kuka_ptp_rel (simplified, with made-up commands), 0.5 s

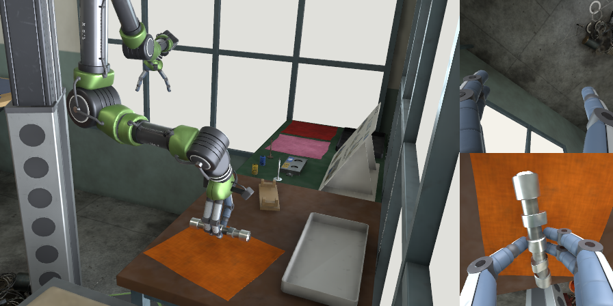R joints 44 -13 103 37 -91 87, 335 -383 57, -2 -6 -100, -66 -75 5, 18, tips 0 -18 144, 12 18 146, -12 16 146. L joints 65 32 63 -38 -110 -74, 254 741 164, 0 0 -100, -100 0 0, 126, tips 0 75 145, 12 -74 147, -12 -74 147. Torso joints 814. Base. Camera 125 -1246 593, 24 90 -35, 97 -24 5

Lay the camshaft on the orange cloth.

R: PTP_REL {A1 5.10, A2 0.62, A3 -6.05, A4 1.88, A5 4.44, A6 -1.76}
R: GRIP(2.9)
L: PTP_REL {A1 -0.01, A2 0.04, A3 -0.09, A4 0.01, A5 0.03, A6 0.03}
